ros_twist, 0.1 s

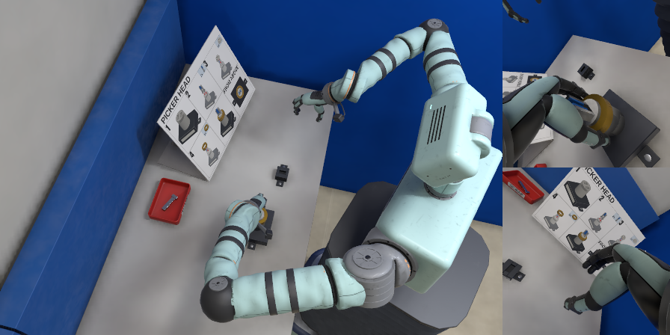R 416 -197 227, 0 0 -100, 99 17 0, 54, tips 13 6 104, 18 72 105, 4 72 106. L 388 114 94, -1 1 -100, -23 97 1, 64, tips 12 -1 105, 18 -77 106, 3 -78 106. Base. Camera 117 615 1397, 25 -42 -87, -83 -56 3

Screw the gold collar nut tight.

right_twist: {linear: {x: 0.000, y: 0.000, z: 0.000}, angular: {x: 0.00, y: 0.00, z: 0.00}}
right_gripper: {position: 0.054}
right_thumb: {thumb_x: 0.000, thumb_y: 0.000, thumb_z: 0.000}
right_index: {index_x: 0.000, index_y: 0.000, index_z: 0.000}
right_middle: {middle_x: 0.000, middle_y: 0.000, middle_z: 0.000}
left_twist: {linear: {x: 0.000, y: -0.004, z: -0.004}, angular: {x: 0.00, y: -0.03, z: 1.70}}
left_gripper: {position: 0.064}
left_thumb: {thumb_x: 0.000, thumb_y: 0.000, thumb_z: 0.000}
left_index: {index_x: 0.000, index_y: 0.000, index_z: 0.000}
left_middle: {middle_x: 0.000, middle_y: 0.000, middle_z: 0.000}
cmd_vel: {linear: {x: 0.000, y: 0.000}, angular: {z: 0.00}}
